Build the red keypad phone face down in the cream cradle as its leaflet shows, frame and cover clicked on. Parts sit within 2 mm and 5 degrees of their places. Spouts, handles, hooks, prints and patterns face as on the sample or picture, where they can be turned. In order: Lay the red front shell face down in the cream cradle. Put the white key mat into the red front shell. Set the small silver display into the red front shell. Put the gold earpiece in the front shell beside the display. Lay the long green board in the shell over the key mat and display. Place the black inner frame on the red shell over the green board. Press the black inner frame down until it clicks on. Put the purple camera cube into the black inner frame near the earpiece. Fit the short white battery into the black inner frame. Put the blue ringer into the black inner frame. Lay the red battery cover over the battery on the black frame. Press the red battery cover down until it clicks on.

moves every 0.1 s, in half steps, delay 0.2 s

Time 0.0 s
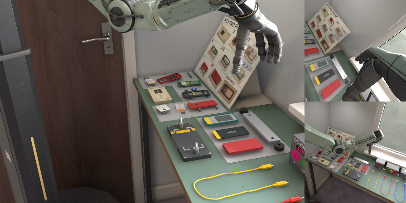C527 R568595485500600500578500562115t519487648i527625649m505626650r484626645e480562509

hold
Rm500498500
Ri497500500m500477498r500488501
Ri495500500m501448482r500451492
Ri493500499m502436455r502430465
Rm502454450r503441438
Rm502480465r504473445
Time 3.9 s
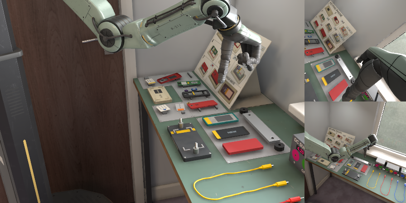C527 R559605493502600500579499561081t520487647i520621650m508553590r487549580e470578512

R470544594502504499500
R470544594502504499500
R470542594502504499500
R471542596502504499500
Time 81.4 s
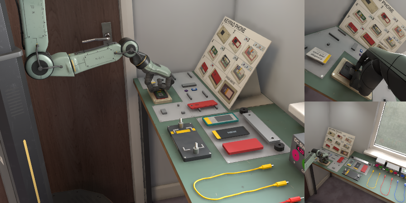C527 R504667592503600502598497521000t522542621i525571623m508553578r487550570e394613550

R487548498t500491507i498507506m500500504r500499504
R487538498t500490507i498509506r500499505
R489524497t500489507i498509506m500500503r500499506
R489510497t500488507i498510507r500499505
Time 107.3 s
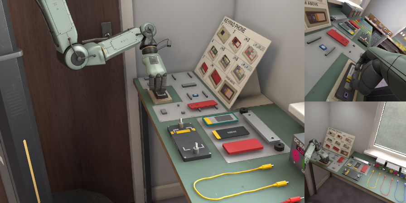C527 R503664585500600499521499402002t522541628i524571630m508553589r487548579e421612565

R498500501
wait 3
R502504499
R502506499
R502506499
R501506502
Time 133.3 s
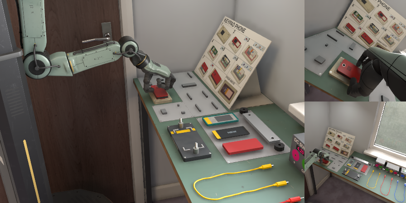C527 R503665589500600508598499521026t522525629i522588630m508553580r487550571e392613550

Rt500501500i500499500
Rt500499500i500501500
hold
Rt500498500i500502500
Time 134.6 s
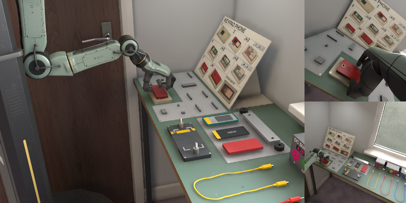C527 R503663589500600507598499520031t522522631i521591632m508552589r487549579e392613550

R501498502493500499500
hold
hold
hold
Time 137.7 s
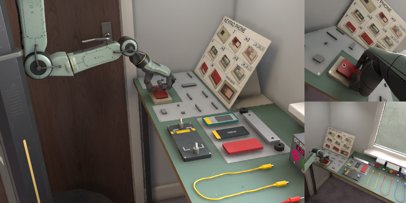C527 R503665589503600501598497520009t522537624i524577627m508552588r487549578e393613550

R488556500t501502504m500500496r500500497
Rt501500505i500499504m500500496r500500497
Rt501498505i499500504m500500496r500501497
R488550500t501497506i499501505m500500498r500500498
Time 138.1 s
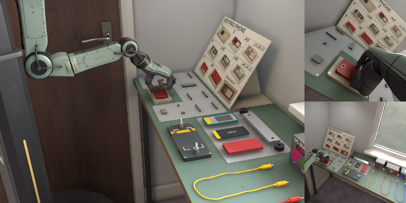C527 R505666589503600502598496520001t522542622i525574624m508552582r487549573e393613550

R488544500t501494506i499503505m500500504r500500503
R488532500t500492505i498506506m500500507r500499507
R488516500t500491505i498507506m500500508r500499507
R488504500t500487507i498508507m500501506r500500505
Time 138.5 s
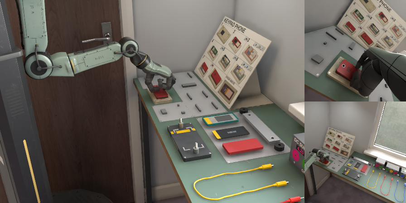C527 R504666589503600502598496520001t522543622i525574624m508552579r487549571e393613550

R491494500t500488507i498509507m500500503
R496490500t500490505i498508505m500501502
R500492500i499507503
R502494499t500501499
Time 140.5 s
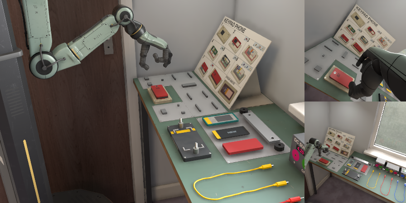C527 R500635588501600500598499521038t518517639i520596640m508553590r487549579e396613551

R496502497
R497500499
hold
hold
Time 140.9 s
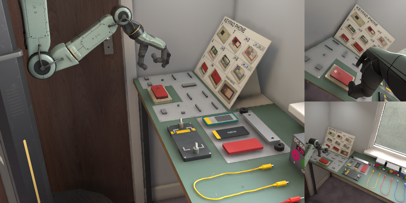C527 R498636587500600500598500521038t519517638i520595640m508553590r487549579e395613550

hold
hold
hold
hold
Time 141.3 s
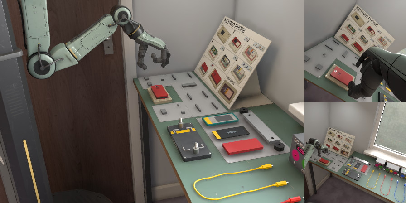C527 R498635587500600500598500521038t519517638i520595640m508553590r487549579e395613550

hold
hold
hold
hold
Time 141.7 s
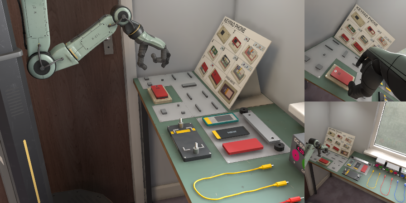C527 R498635587500600500598500521038t519517638i520595640m508553590r487549579e395613550

done
